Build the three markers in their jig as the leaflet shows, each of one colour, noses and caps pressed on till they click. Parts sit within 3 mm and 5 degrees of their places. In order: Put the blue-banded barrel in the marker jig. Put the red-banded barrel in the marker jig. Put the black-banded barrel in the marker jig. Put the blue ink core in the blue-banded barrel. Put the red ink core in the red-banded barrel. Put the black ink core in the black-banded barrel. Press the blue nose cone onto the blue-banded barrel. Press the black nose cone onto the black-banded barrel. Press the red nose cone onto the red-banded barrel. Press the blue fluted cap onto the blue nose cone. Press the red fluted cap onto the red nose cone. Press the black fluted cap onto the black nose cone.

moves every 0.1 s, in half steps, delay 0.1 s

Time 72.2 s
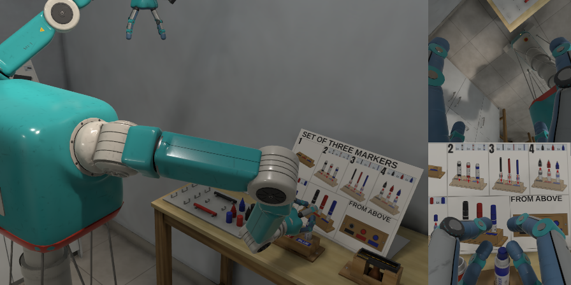C523 R573657496577504564543571444027t500480623i520500623m500520623r479500624e534593422 L449549574499600500583501444126t500573623i573500623m500427623r427500623e395533544

R439466523493514527500
R437478531491518539500
R439486533490520545500
R441492534490522545500
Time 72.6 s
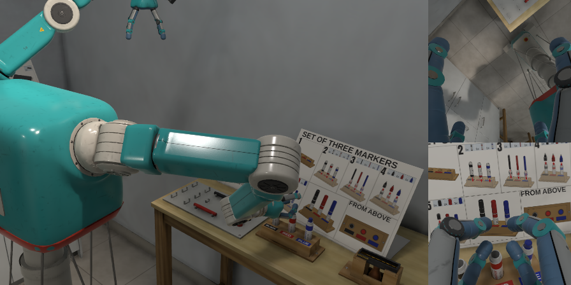C523 R561650500580521557525575438027t500479623i520500623m500520623r479500624e534587422 L449549573499600500583501444126t500573623i573500623m500427623r427500623e395533544

R440496536490522543500e507484550
R442498536492524543500e505486558
R442500538492524543500
R444504538492526543500
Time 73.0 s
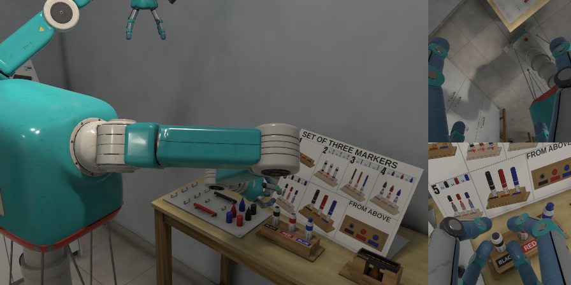C523 R548650508576551541489572432027t500479623i520500623m500520623r479500624e535583432 L449549574499600500583501444126t500573623i573500623m500427623r427500623e395533544

R446506537494528544500
R446506537496528542500
R446510539497530540500
R448512539495532540500
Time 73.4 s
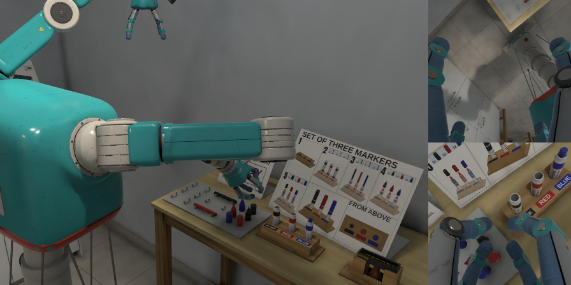C523 R535652516562575525454560434027t500479623i520500623m500520623r479500624e535583445 L449549574499600500583501444126t500573623i573500623m500427623r427500623e395533544

R448514537497532540500
R448514537499532538500
R451518535499534536500
R453522534499536536500
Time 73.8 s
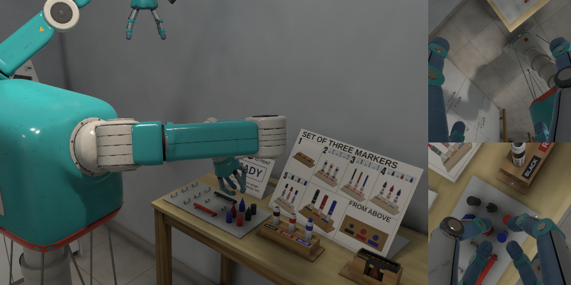C523 R523656524541591510424540448027t500479623i520500623m500520623r479500624e533587457 L449549574499600500583501444126t500573623i573500623m500427623r427500623e395533544

R455526534499536536500
R457528533500538535500
R460532529500538533500e487530528
R465538524501534527500
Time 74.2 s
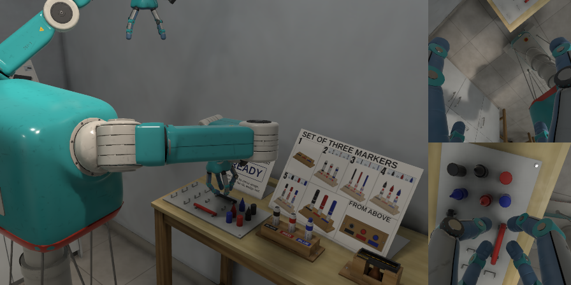C523 R513662532516599501405516472027t500479623i520500623m500520623r479500624e530593465 L449549574499600500583501444126t500573623i573500623m500427623r427500623e395533544

R474540518501526518500
R482538511500514510500
R489534504501504504500
R496522501
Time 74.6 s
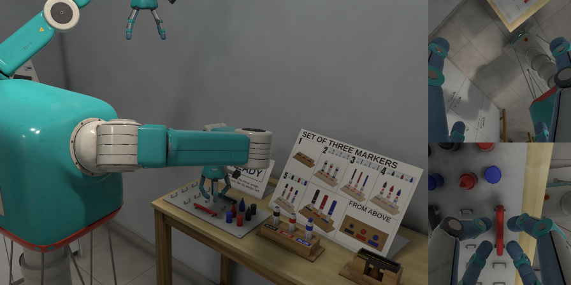C523 R506671536501600499400501491027t500479623i520500623m500520623r479500624e527600469 L449549574499600500583501444126t500573623i573500623m500427623r427500623e395533544

R498508500
hold
hold
R501514496t500501500i499500499r501500499
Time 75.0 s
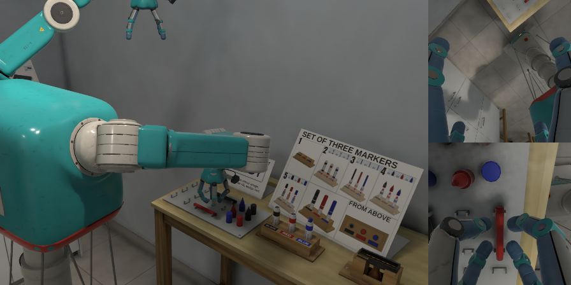C523 R506675537500600500400500491027t500479623i520500623m500520623r479500624e527602470 L449549574499600500583501444126t500573623i573500623m500427623r427500623e395533544

R501530496i499500499
R499538496i499500500
R498538498
R498530500
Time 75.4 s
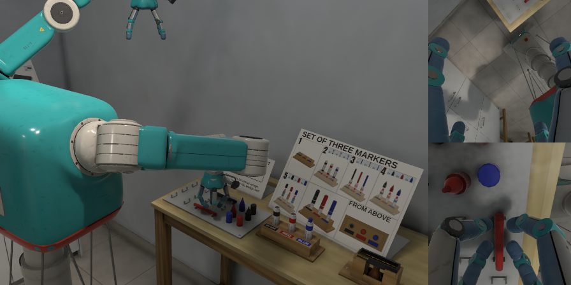C523 R506680536500600500400500491026t500480623i519500623m500520623r480500623e526605470 L449549574499600500583501444126t500573623i573500623m500427623r427500623e395533544

R498520498
R500508498
hold
R498498500
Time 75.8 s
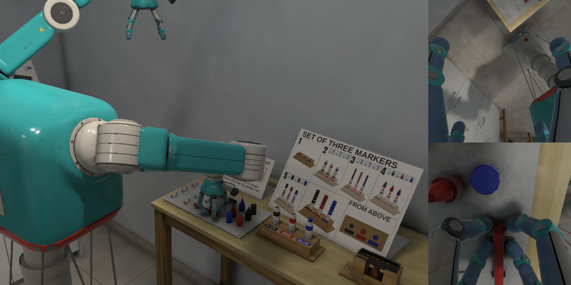C523 R506686536500600500400500491026t500480623i519500623m500520623r481500623e525608470 L449549574499600500583501444126t500573623i573500623m500427623r427500623e395533544

hold
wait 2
Rt500505500i495500500m500496500r504500500
hold
Ri495500500
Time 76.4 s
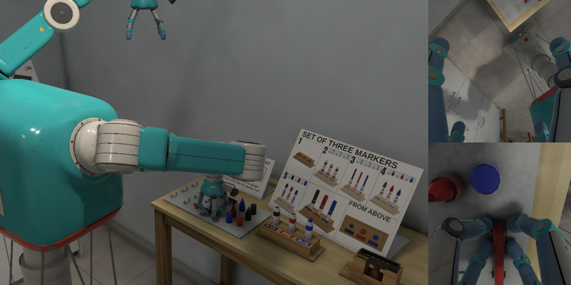C523 R506686536500600500400500491025t500481623i519500623m500519623r481500623e525609470 L449549574499600500583501444126t500573623i573500623m500427623r427500623e395533544

Rt500499500i494500500m500496500r499500500
Ri499500499m500496500r499500500
Ri500500499m500495500
Rt500502499i496500498m500499499r502500499
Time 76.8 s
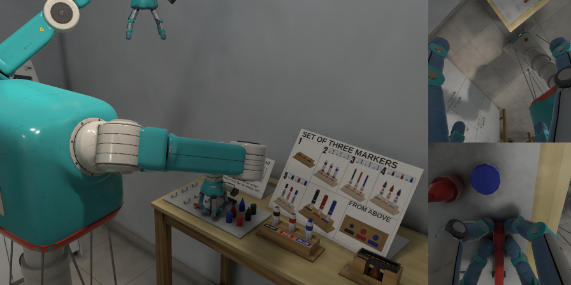C523 R506686536500600500400500491020t500482624i516500624m500515623r482500623e525608470 L449549574499600500583501444126t500573623i573500623m500427623r427500623e395533544

Rt500506497i490500496m500495497r507500497
Rt500508497i488500495m500493496r509500496
Ri489500496
R498488500t500506498
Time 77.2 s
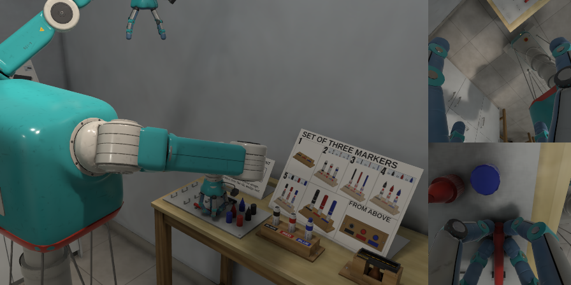C523 R506686536500600500400500491017t500484623i514500623m500514622r483500622e525608470 L449549574499600500583501444126t500573623i573500623m500427623r427500623e395533544

R500470498
R505448495t500504498i492500496m500494497r506500498
R514428490i494500497m500496498r504500498
R521420488501492494500
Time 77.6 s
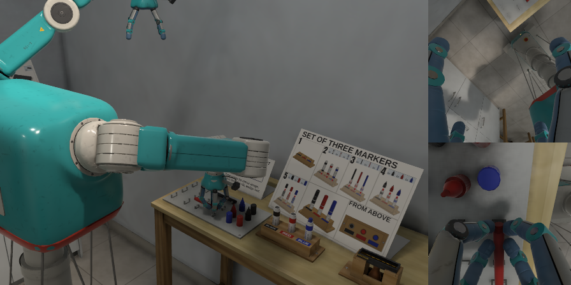C523 R507678536500600500400500491017t500484623i513500623m500514622r484500622e526605469 L449549574499600500583501444126t500573623i573500623m500427623r427500623e395533544

R525422484499478484500e517444487
R528428483499468475500
R530436483500464469500
R530446481500462465500
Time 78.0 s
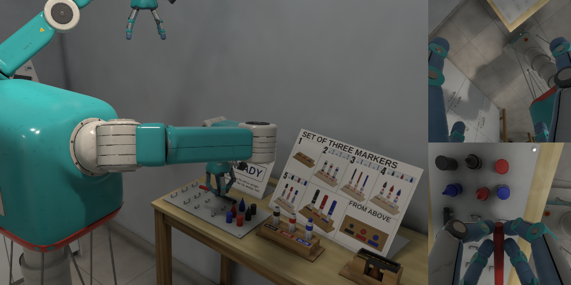C523 R513662532514599501405514474017t500484623i514500623m500514622r483500622e530594466 L449549574499600500583501444126t500573623i573500623m500427623r427500623e395533544

R531452477501462464500
R531454477501464462500
R533460478501466462500
R535464478502466460500
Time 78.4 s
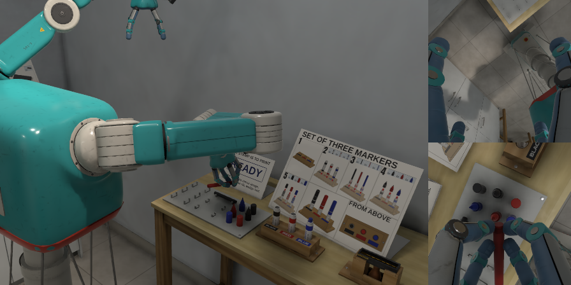C523 R521652528540591510423539449017t500484623i514500623m500514622r483500622e532586461 L449549574499600500583501444126t500573623i573500623m500427623r427500623e395533544

R535466476502466460500
R535470476502468458500
R537474474504470456500
R539476475504472456500
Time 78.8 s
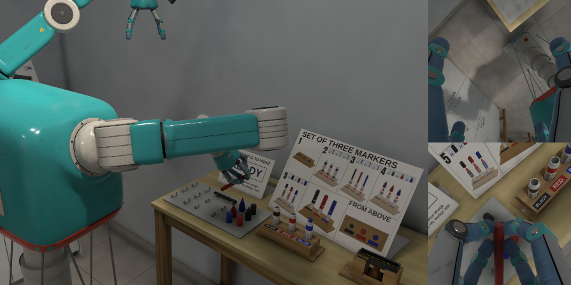C523 R529645524562574524454560435017t500484623i514500623m500514622r483500622e533581455 L449549574499600500583501444126t500573623i573500623m500427623r427500623e395533544

R540478473507472454500
R542482471507472454500
R544486472509474455500
R546488472509476453500
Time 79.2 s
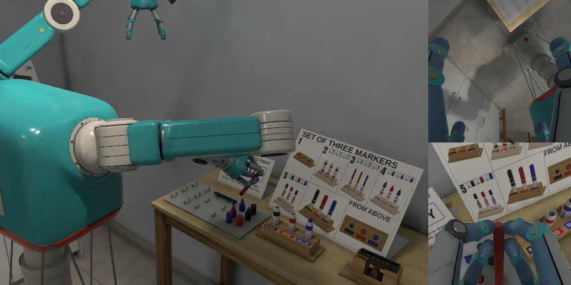C523 R539641518577549542491573432017t500484623i514500623m500514622r483500622e535580445 L449549574499600500583501444126t500573623i573500623m500427623r427500623e395533544

R548490470511476453500
R553494469511478453500
R555500466513480454500e499514461
R553506465511482461500
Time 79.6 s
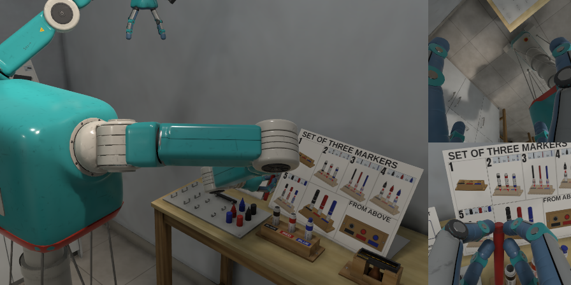C523 R551639512580517557528574439017t500484623i514500623m500514622r483500622e535583434 L449549573499600500583501444126t500573623i573500623m500427623r427500623e395533544

R548510470507488475500
R543510476505494487500
R532508482
R521506488500500498500
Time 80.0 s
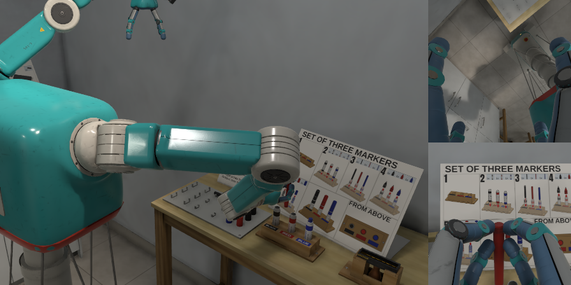C523 R561641507577501564545571445017t500484623i514500623m500514622r483500622e535586428 L449549574499600500583501444126t500573623i573500623m500427623r427500623e395533544

hold
R500498498
hold
hold
R503500496
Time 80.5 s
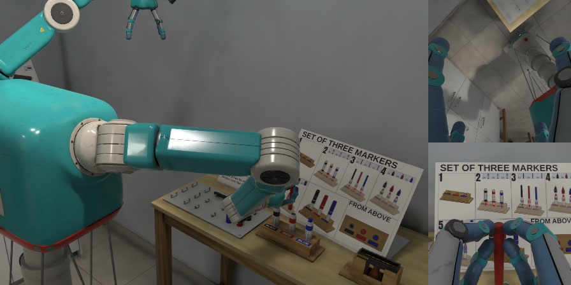C523 R563642506577500564545571445017t500484623i514500623m500514622r483500622e535586427 L449549574499600500583501444126t500573623i573500623m500427623r427500623e395533544

R505504495502500498500
R507506493
R507506493503500496500
R505504495
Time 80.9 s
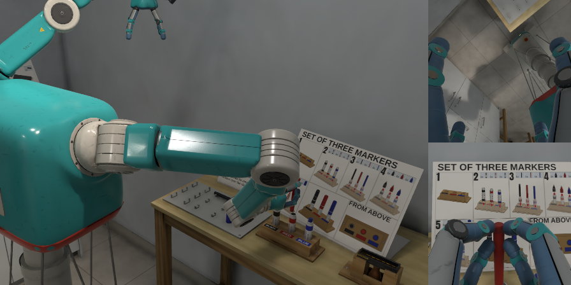C523 R564644505577499564546571446017t500484623i514500623m500514622r483500622e535587427 L449549574499600500583501444126t500573623i573500623m500427623r427500623e395533544

R503504496
R500504498
R500504500
R500504500
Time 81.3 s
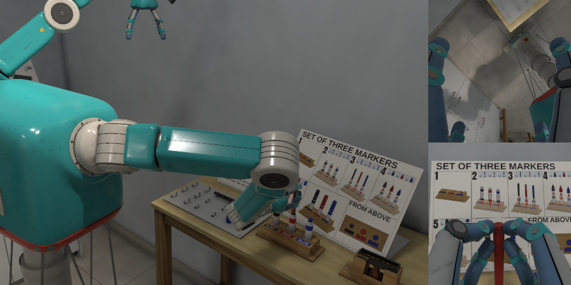C523 R565645504577498564546571447017t500484623i514500623m500514622r483500622e535588428 L449549574499600500583501444126t500573623i573500623m500427623r427500623e395533544

R500506498
hold
hold
hold
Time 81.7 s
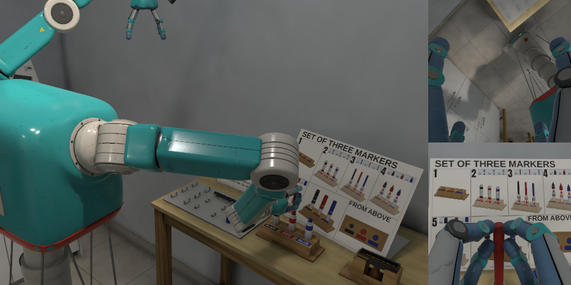C523 R565646504577498564546571447017t500484623i514500623m500514622r483500622e535589428 L449549574499600500583501444126t500573623i573500623m500427623r427500623e395533544

R498504500
R498512500
R498520500
R498526498
R498530498
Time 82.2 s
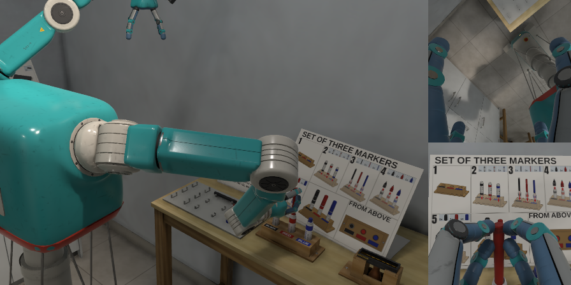C523 R565649505577498564546571447017t500484623i514500623m500514622r483500622e535591430 L449549574499600500583501444126t500573623i573500623m500427623r427500623e395533544

R498532498
R500532498e498524520
R500530500 Le500500500
R498522500i494499497m499495497r504499499
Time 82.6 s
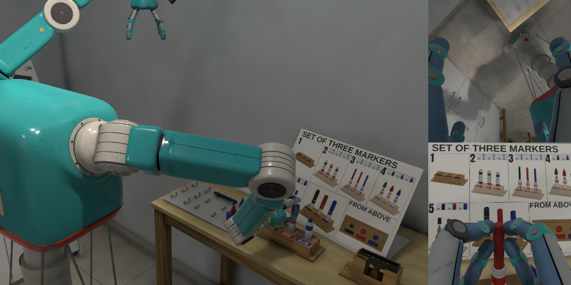C523 R565657504577498564546571447017t500484623i514500623m500514622r483500622e535597433 L449549574499600500583501444126t500573623i573500623m500427623r427500623e395532544

R498516498
hold
hold
Rm499496498r505499498
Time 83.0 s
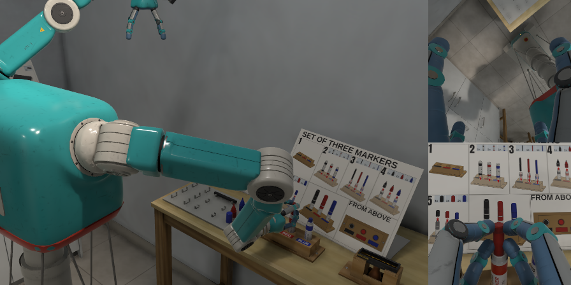C523 R565661504577498564546571447016t500484623i514500623m500514622r483500623e534600434 L449549574499600500583501444126t500573623i573500623m500427623r427500623e395533544

hold
Rt500503499i495499498m499497499r504499499
Rt500501500i498500500m500499500r501500500
Rt500499500i501500500m500501500r499500500
Rt500498500i502500500m500502500r498500500
Rt500497500i503500500m500503500r496500500
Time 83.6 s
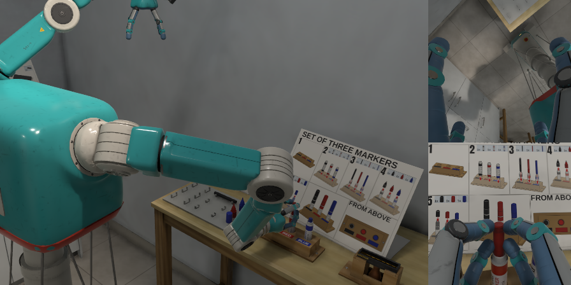C523 R565661504577498564546571447018t500483623i514500624m500514622r483500623e534600434 L449549574499600500583501444126t500573623i573500623m500427623r427500623e395533544

Rt500497500i503500500m500503500
hold
Ri505500500m500502500r499500500
R498496498m500502501
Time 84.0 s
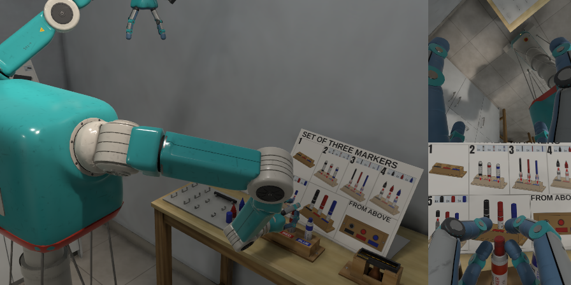C523 R565661504577498564546571447024t500480623i517500624m500517622r479500623e534600434 L449549574499600500583501444126t500573623i573500623m500427623r427500623e395533544

R494482497m500503501
R486466499
R472456509499500504500
R459454521498504510500
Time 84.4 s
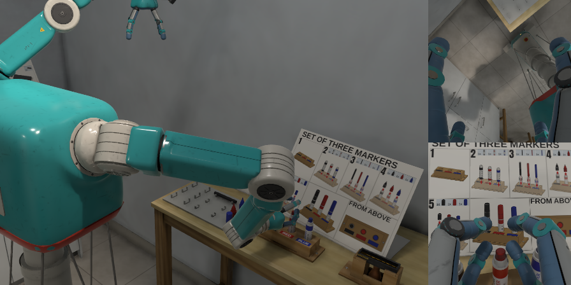C523 R564658504577498564546571447027t500479623i521500624m500520623r479500623e535597433 L449549574499600500583501444126t500573623i573500623m500427623r427500623e395533544

R455462534493512525500
R458474541490518541500
R459484545489522549500e503466537
R461492548488522551500e501470549
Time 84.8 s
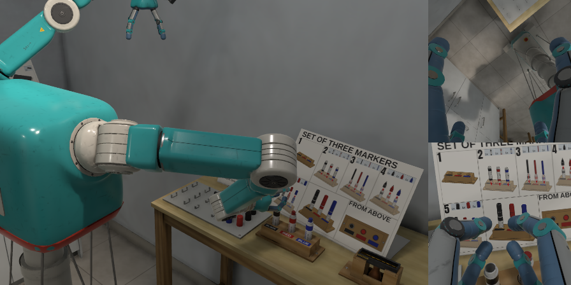C523 R555650511581515557528575440028t500479623i521500624m500520623r479500623e535591435 L449549574499600500583501444126t500573623i573500623m500427623r427500623e395533544

R462496550488524551500
R464498550490526551500
R464502550491528549500
R466504551493528548500
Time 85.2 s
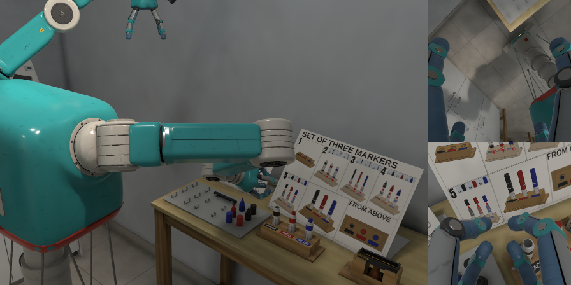C523 R547650522577550540488573433028t500479623i521500624m500521623r479500623e535585446 L449549574499600500583501444126t500573623i573500623m500427623r427500623e395533544

R468506551495530548500
R468510551495530548500
R466512551495532546500
R468514551496534544500
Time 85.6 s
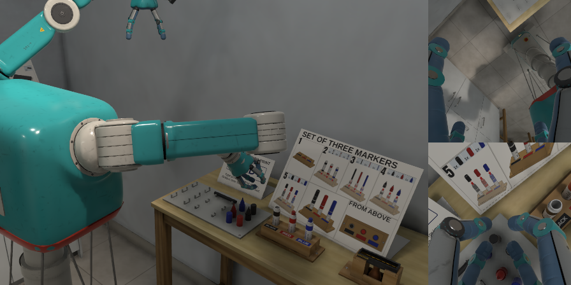C523 R539653533560577522449558437028t500479623i521500624m500521623r479500623e533585459 L449549574499600500583501444126t500573623i573500623m500427623r427500623e395533544

R470516549498536544500
R473520548498536542500
R473524548498538540500
R473528546501540539500
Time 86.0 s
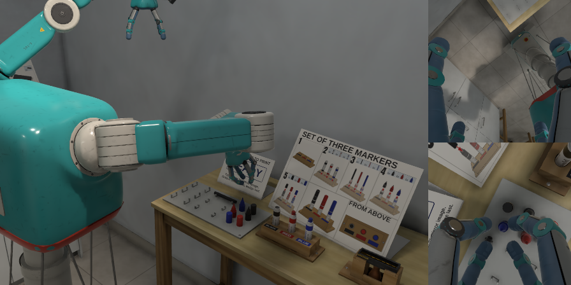C523 R532658544535593507418535454028t500479623i521500624m500521623r479500623e528590471 L449549574499600500583501444126t500573623i573500623m500427623r427500623e395533544

R475532544501540537500
R478536539500540535500
R482540531501532527500
R486540522501522516500
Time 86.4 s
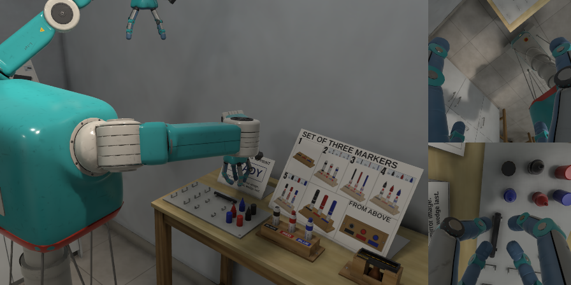C523 R526665554508600500402508481028t500479623i521500624m500521623r479500623e520598482 L449549574499600500583501444126t500573623i573500623m500427623r427500623e395533544

R492536513500510508500
R495528505
R498516502
hold
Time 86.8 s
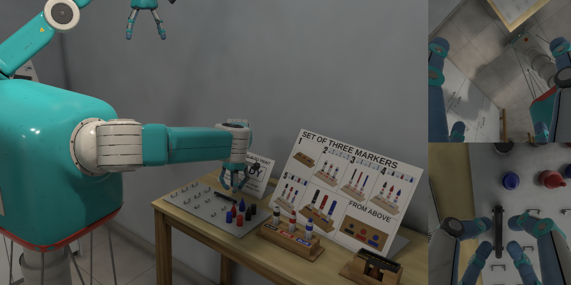C523 R523674557499600500400499491028t500479623i521500624m500521623r479500623e515604487 L449549574499600500583501444126t500573623i573500623m500427623r427500623e395533544

hold
hold
R500514498t500501500i498500499m500499500r501500500
R500530498
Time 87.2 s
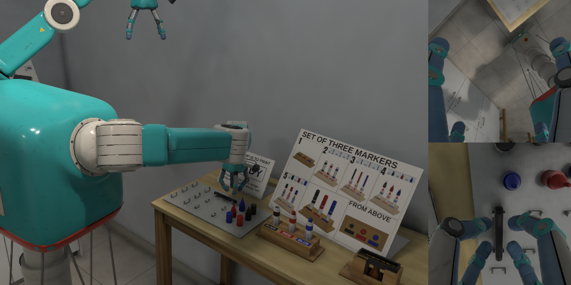C523 R523675557500600500400500491028t500479623i521500624m500521623r479500623e515604487 L449549574499600500583501444126t500573623i573500623m500427623r427500623e395533544

R498538498
R498536500
R498530498
R500520498
